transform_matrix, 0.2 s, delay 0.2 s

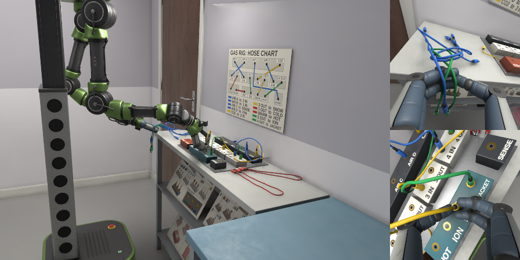R 525 -404 903, 44 -31 -85, -80 -56 -21, 2, tips 0 -10 129, 12 12 131, -12 5 129. L 426 39 890, 90 -17 -40, -10 -98 19, 0, tips 0 4 129, 12 -2 131, -12 -3 130. Base. Camera -108 -1627 1334, 41 88 -24, 91 -41 3
right matrix: 0.407 -0.802 0.438 0.525 -0.771 -0.558 -0.305 -0.404 0.489 -0.214 -0.846 0.903; gripper: 0.002; thumb: 0.000 -0.010 0.129; index: 0.012 0.012 0.131; middle: -0.012 0.005 0.129
left matrix: 0.425 -0.098 0.900 0.426 0.131 -0.977 -0.168 0.039 0.895 0.189 -0.403 0.890; gripper: 0.000; thumb: 0.000 0.004 0.129; index: 0.012 -0.002 0.131; middle: -0.012 -0.003 0.130
base: 0.000 0.000 0.000

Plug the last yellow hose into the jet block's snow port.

right matrix: 0.407 -0.801 0.439 0.525 -0.771 -0.559 -0.305 -0.404 0.490 -0.214 -0.845 0.899; gripper: 0.000; thumb: 0.000 -0.006 0.126; index: 0.012 0.005 0.127
left matrix: 0.426 -0.098 0.899 0.427 0.131 -0.977 -0.168 0.039 0.895 0.190 -0.403 0.890; thumb: 0.000 -0.003 0.125; index: 0.012 0.003 0.127; middle: -0.012 0.003 0.128
